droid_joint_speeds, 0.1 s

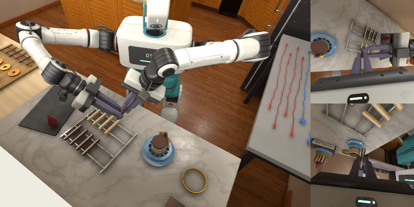R joints 121 57 -109 110 -35 54 129, 418 -71 1045, 0 77 -64, -100 0 0, 18. L joints 132 22 -108 92 -38 64 61, 419 -45 1085, 0 -47 -88, 0 -88 47, 9. Torso joints 287. Base. Camera 812 98 1618, -63 -6 -77, -15 99 5

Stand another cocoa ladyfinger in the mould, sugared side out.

[0.00, 0.00, 0.00, 0.00, 0.00, 0.00, 0.00, 0.81, 0.00, 0.00, 0.00, 0.00, 0.00, 0.00, 0.00, 0.95, 0.000, 0.000, 0.000, 0.00]
